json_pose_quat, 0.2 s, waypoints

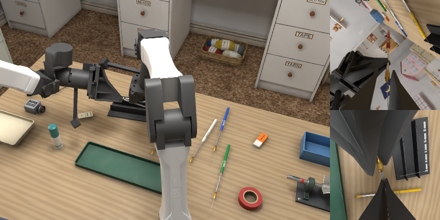R 437 -77 929, 11 15 -98, 99 8 13, 3. L 428 -39 933, 23 -96 -17, 78 29 -56, 22. Camera -261 -332 1642, 68 15 -71, 23 -97 2
{"right": {"position": [0.437, -0.077, 0.929], "rotation": [0.008, -0.670, -0.736, -0.093], "gripper": 0.003}, "left": {"position": [0.428, -0.039, 0.933], "rotation": [0.366, 0.273, 0.713, -0.532], "gripper": 0.022}}

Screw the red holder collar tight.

{"right": {"gripper": 0.000}, "left": {"position": [0.428, -0.040, 0.936], "rotation": [0.265, 0.108, 0.773, -0.566]}}
